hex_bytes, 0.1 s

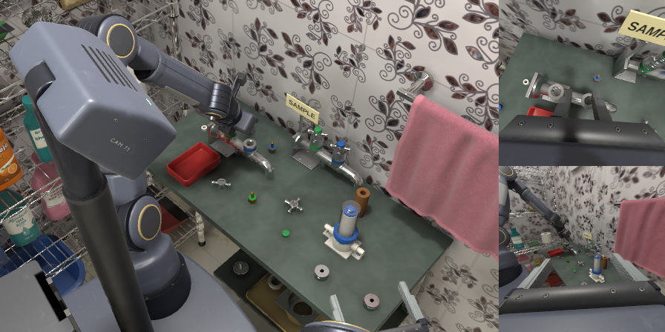R 200 829 438, -18 7 98, 98 -6 18, 110. L -16 996 1015, 29 85 45, 84 0 -54, 34. Base. Camera 1123, 0 75 66, 100 0 0

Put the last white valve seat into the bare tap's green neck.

80080080080080080000082E7767DF7EE893812AFB800800800
